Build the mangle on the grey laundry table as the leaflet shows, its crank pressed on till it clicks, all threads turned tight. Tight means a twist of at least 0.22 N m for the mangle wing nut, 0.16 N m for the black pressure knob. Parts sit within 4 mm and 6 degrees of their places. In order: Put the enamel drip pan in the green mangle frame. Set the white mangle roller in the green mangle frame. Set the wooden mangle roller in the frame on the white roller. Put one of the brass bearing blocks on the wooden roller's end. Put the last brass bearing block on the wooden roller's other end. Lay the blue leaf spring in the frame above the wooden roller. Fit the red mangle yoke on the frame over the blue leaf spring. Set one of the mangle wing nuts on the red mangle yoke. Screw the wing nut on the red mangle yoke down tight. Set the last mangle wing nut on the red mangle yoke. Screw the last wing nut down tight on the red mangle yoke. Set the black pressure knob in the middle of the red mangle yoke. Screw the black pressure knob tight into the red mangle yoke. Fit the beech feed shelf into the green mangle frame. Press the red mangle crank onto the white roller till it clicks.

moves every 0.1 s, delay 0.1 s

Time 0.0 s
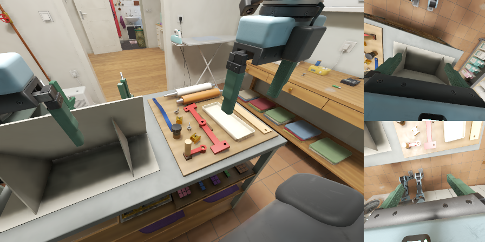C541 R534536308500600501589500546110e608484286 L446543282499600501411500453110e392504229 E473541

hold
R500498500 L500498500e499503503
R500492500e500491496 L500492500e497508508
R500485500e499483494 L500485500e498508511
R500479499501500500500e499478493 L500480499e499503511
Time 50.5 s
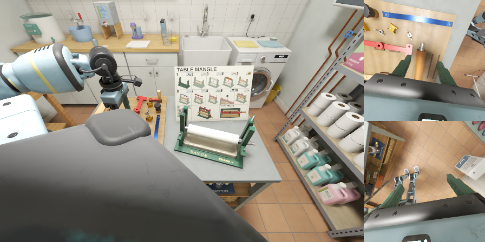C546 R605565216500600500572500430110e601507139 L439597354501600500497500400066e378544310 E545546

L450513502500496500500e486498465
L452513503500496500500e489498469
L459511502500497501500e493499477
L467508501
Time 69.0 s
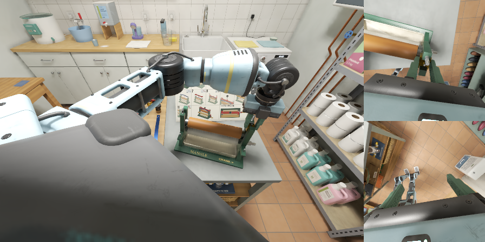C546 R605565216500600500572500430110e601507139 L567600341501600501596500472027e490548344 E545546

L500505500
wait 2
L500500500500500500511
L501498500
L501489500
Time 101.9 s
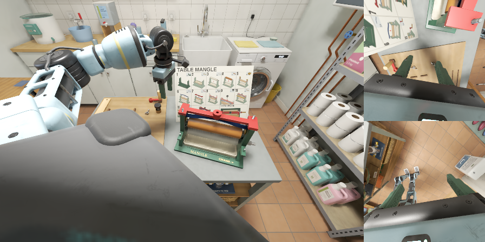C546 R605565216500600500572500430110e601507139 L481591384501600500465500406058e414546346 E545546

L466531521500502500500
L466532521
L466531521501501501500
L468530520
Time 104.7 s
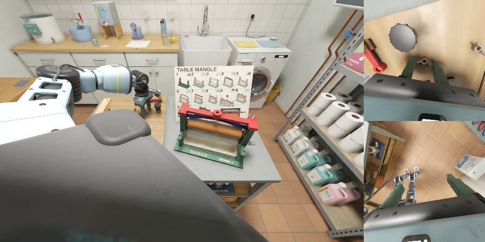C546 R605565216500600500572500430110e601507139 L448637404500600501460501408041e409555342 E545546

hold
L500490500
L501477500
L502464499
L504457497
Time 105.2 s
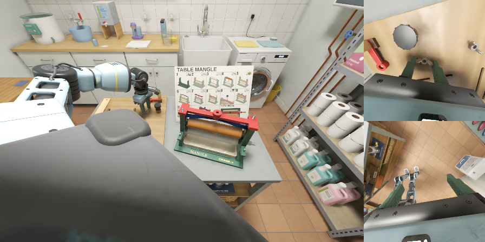C546 R605565216500600500572500430110e601507139 L448633404500600501460501408041e408553342 E545546

L508456492
L513461488500499500500
L515470486500493500500
L517478485500486500500
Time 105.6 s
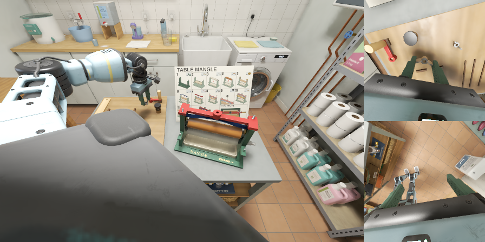C546 R605565216500600500572500430110e601507139 L451614401500600501461501408041e404549340 E545546

L521481481500483500500
L526481476499482500500
L530479473499482500500
L532479471499482500500
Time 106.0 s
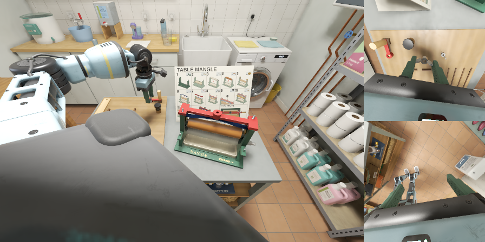C546 R605565216500600500572500430110e601507139 L461605392499600501484501401041e404548339 E545546

L533478470500481500500
L533478469500481500500
L532478470499482500500e516495509
L532479471499481500500e518494510
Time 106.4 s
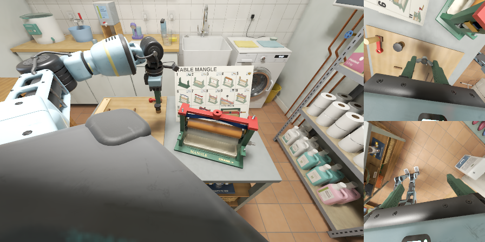C546 R605565216500600500572500430110e601507139 L475595379499600502512502401041e407547342 E545546

L533478470500481500500
L533479469500481500500
L532478471500482500500
L530481473499483500500
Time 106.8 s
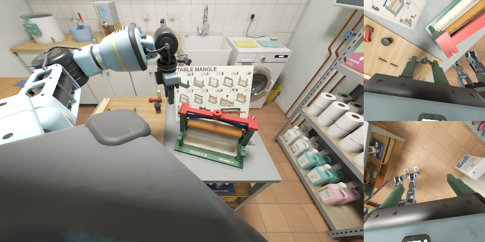C546 R605565216500600500572500430110e601507139 L489586366499600501539501408041e416545346 E545546

L525487477499485500500
L518495483500488500500
L510504490
L504509496
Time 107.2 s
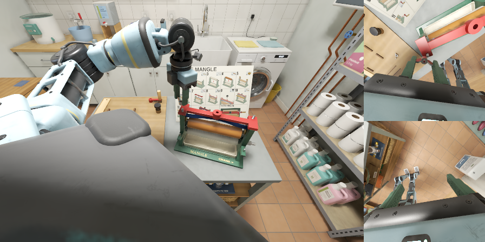C546 R605565216500600500572500430110e601507139 L500580356499600501559501419041e426544350 E545546

L501507499
hold
L500501500500499500500
hold
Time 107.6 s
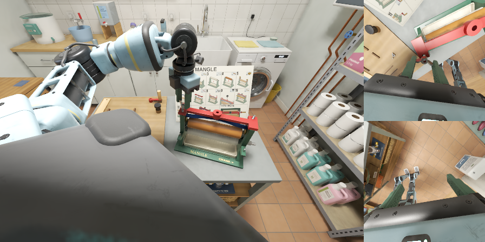C546 R605565216500600500572500430110e601507139 L501582355499600501559501420041e427545350 E545546

hold
hold
L499501501500500499500
L499502501
L500503501
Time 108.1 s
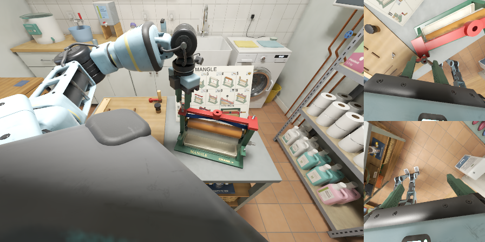C546 R605565216500600500572500430110e601507139 L501583355500600500560501420041e426545350 E545546

hold
L500503500
L500505500
L500506500
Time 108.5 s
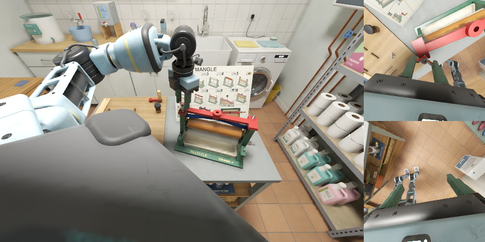C546 R605565216500600500572500430110e601507139 L501584356500600500560500420041e426545350 E545546

L500500500
hold
hold
hold
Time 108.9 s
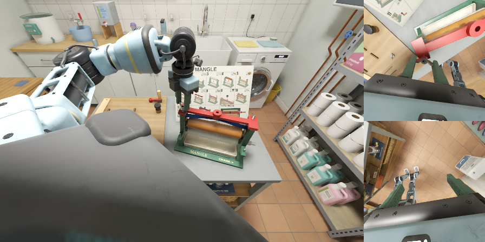C546 R605565216500600500572500430110e601507139 L501585355500600500560500420041e425545350 E545546

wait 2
L500496500500501499500
L500493500
L500494500
hold
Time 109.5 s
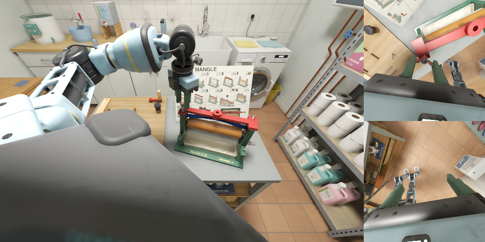C546 R605565216500600500572500430110e601507139 L501583355501600501560500420041e425545350 E545546

hold
hold
L500501500
L500503500500500501500
L500503500
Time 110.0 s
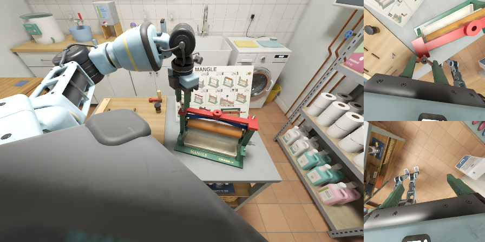C546 R605565216500600500572500430110e601507139 L501583356501600500560500420041e425545350 E545546

L500502500
L500503500
L500504500
L500505500
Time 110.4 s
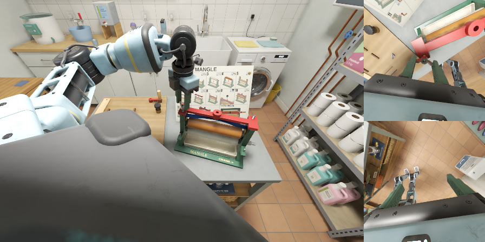C546 R605565216500600500572500430110e601507139 L501584356500600500560500420041e426545350 E545546

L500506500
L500506500
L500505500499499500500
L500504500
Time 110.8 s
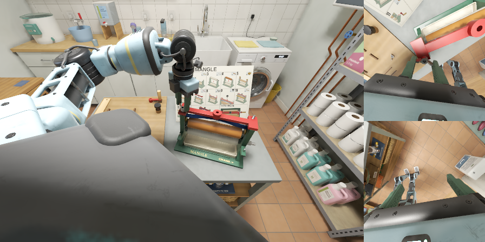C546 R605565216500600500572500430110e601507139 L501586355500600500559500420041e425546350 E545546

L500500500500500500500
hold
hold
hold
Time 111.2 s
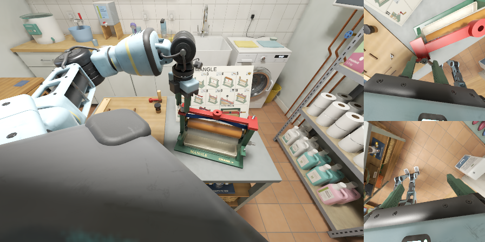C546 R605565216500600500572500430110e601507139 L501587355500600500560500420041e425546350 E545546

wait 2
L500500501500523500500
L500500501500545499500
L500500501500553499500
L500500501499554499500
